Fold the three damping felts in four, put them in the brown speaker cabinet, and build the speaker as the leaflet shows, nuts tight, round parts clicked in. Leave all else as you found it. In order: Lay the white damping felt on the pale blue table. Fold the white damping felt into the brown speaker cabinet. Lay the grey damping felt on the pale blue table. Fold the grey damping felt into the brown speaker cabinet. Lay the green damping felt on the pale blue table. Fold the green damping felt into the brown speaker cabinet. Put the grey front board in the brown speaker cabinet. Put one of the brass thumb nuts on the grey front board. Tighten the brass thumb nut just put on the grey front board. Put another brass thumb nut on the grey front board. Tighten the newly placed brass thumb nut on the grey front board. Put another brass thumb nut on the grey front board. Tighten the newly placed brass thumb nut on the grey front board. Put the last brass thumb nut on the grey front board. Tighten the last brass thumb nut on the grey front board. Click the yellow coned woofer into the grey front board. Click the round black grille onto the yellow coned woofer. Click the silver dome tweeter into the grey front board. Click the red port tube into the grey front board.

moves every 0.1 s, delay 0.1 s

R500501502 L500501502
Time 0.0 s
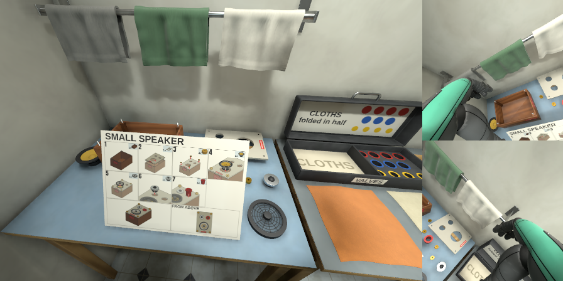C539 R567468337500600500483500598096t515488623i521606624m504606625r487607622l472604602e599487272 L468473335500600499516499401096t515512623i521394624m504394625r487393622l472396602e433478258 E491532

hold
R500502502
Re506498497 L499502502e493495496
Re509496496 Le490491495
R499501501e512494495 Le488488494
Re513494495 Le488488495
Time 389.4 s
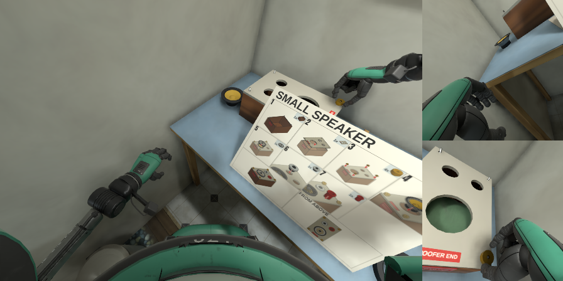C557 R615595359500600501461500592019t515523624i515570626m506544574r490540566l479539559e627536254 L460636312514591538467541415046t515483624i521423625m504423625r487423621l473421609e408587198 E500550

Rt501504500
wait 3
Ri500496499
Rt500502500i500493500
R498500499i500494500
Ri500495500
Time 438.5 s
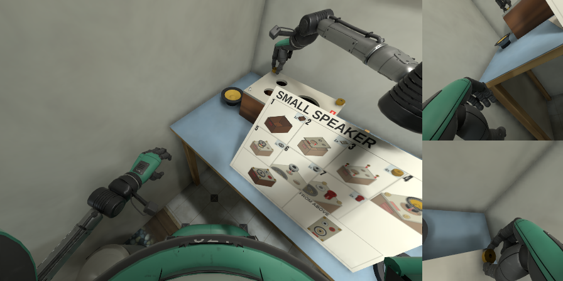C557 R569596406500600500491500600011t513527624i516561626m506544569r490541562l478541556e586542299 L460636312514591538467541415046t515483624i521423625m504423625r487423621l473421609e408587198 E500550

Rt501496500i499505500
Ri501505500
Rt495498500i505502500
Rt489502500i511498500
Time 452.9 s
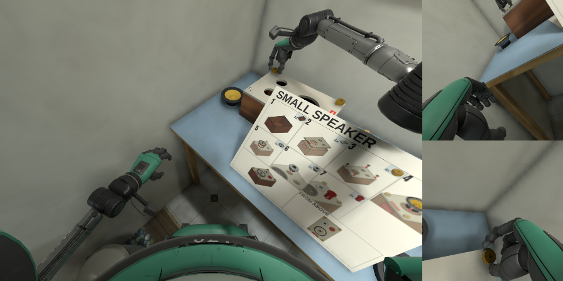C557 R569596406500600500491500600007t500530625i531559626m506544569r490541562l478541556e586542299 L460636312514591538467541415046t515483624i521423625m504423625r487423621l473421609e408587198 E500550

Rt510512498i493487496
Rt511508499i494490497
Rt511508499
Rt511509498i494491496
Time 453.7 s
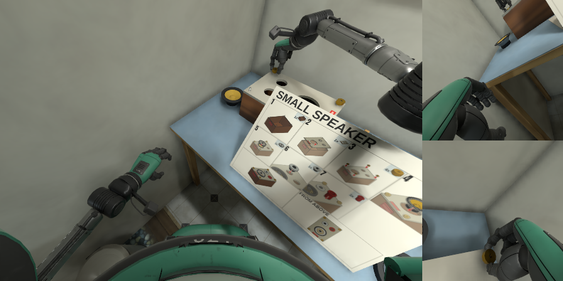C557 R569596406500600500491500600008t506529624i523559626m506544569r490541562l478541556e586542299 L460636312514591538467541415046t515483624i521423625m504423625r487423621l473421609e408587198 E500550

Ri496488496
Rt510514496
Rt503500499i497501499
Rt501497499i499504499
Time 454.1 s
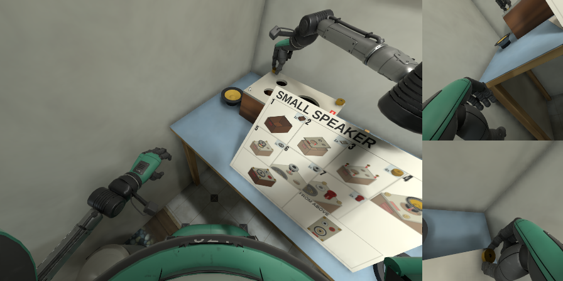C557 R569596406500600500491500600011t515527625i516562626m506544569r490541562l478541556e586542299 L460636312514591538467541415046t515483624i521423625m504423625r487423621l473421609e408587198 E500550

Rt499496499
Rt495498500i504502500
R499500499t490501500i510499500
Rt486505500i513495500
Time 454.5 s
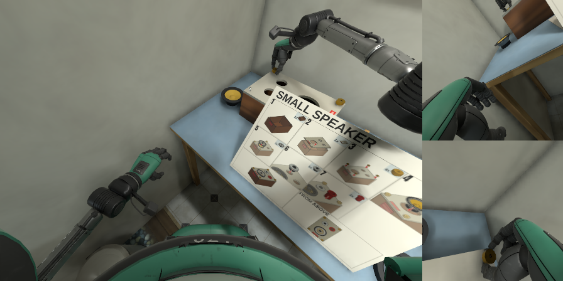C557 R568596406500600500491500600017t512523624i518565625m506544569r490541562l478541556e586542299 L460636312514591538467541415046t515483624i521423625m504423625r487423621l473421609e408587198 E500550

Rt488507500i511494500
Rt495509500i504493500
Rt504511499i497490498
Rt509513499i493487497
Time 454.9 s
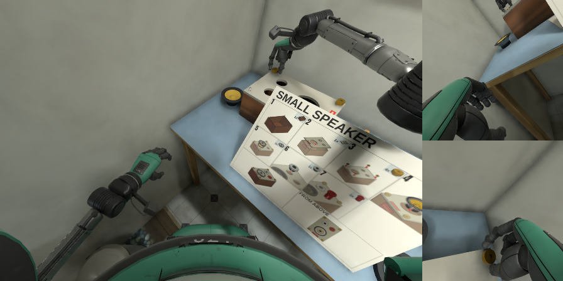C557 R569596406500600500491500600005t500531624i530558626m506544569r490541562l478541556e585542299 L460636312514591538467541415046t515483624i521423625m504423625r487423621l473421609e408587198 E500550

Rt512508499
Ri495492497
Rt511508499i495492496
Rt511509498i495491496
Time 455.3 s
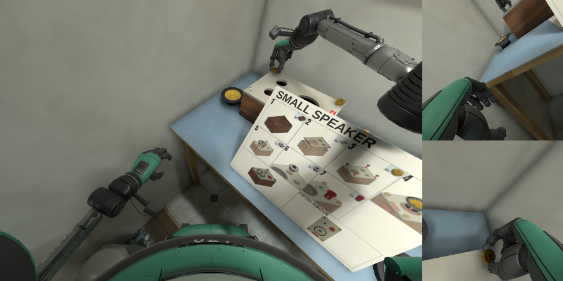C557 R569596406500600500491500600004t504531624i527556626m506544569r490541562l478541556e585542299 L460636312514591538467541415046t515483624i521423625m504423625r487423621l473421609e408587198 E500550

Rt511509498i494491496
Rt512510497i494491496
Rt512511497i494490496
Rt511512496i496489496
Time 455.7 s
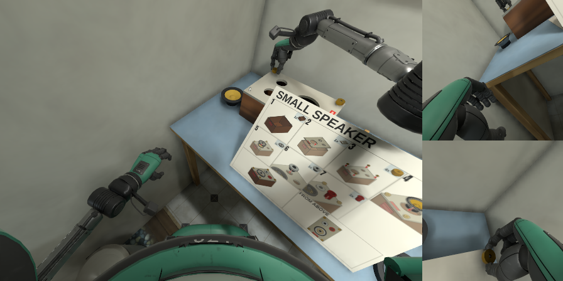C557 R569596406500600500491500600009t508528625i521560626m506544569r490541562l478541556e585542299 L460636312514591538467541415046t515483624i521423625m504423625r487423621l473421609e408587198 E500550

hold
Rt504500500i498501500
R498500498t502498500i498504500
Rt502496500i499505500
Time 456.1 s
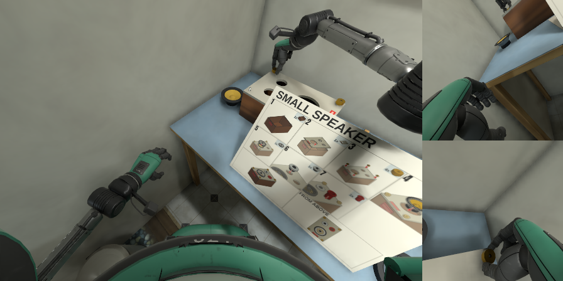C557 R569596406500600500491500600012t513526625i516562626m506544569r490541562l478541556e585542299 L460636312514591538467541415046t515483624i521423625m504423625r487423621l473421609e408587198 E500550

Rt499497499i502504499
Rt493500500i508501500
Rt487504500i512497500
Rt486507500i512493500
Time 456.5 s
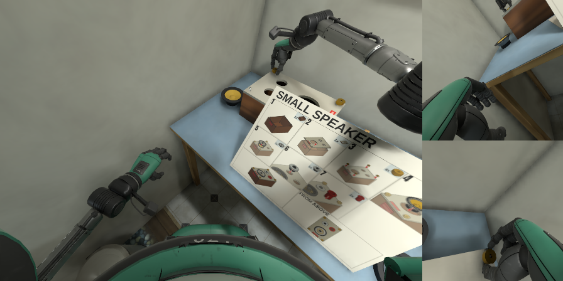C557 R569596406500600500491500600017t510524624i521565626m506544569r490541562l478541556e585542299 L460636312514591538467541415046t515483624i521423625m504423625r487423621l473421609e408587198 E500550

Rt492508500i507493500
Rt501510500i500491499
Rt508512499i494488497
Rt510512498i493487496
